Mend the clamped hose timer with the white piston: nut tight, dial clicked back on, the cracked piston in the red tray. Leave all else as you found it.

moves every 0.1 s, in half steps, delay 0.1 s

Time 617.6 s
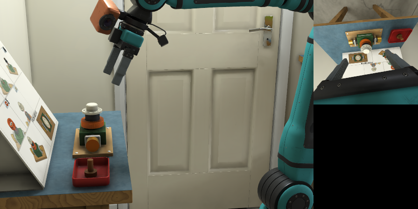C517 R470574544458590489526500404110

hold
hold
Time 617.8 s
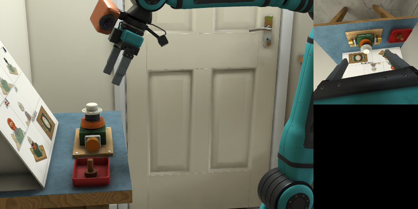C517 R470574544458590489526500404110

done
